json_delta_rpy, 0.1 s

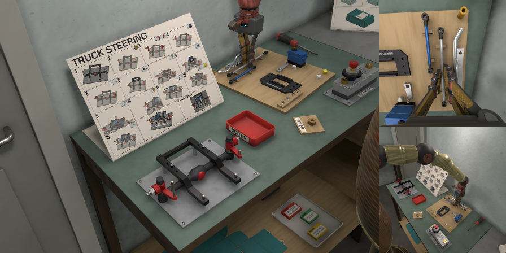R 786 -78 909, -1 0 -100, 98 20 -1, 6. Base. Camera -200 773 1621, 68 -40 -61, -55 -83 -7

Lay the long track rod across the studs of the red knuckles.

{"arm": {"position": {"x": -0.3, "y": -0.2, "z": 2.8}, "grip": 0.00}}
